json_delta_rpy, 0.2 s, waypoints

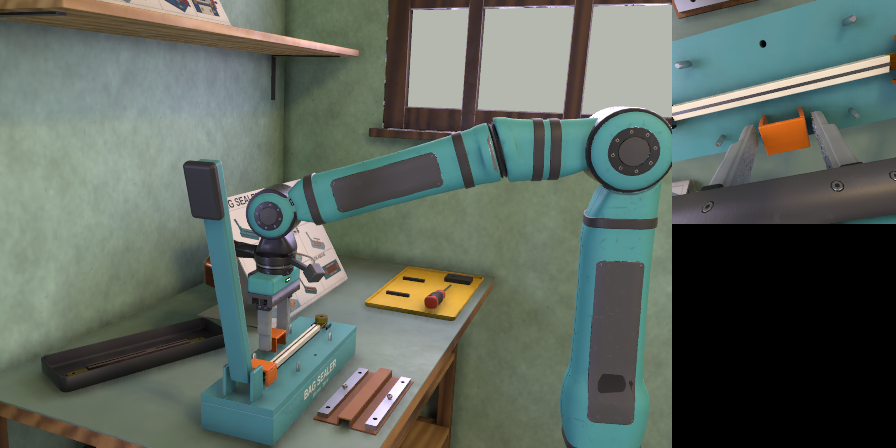R 537 257 880, 1 0 -100, -30 95 0, 56. Camera -184 1004 1305, 61 -77 -21, -78 -63 3

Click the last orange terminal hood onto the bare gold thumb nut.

{"arm": {"position": {"x": -0.1, "y": -0.5, "z": -0.1}, "grip": 0.15}}
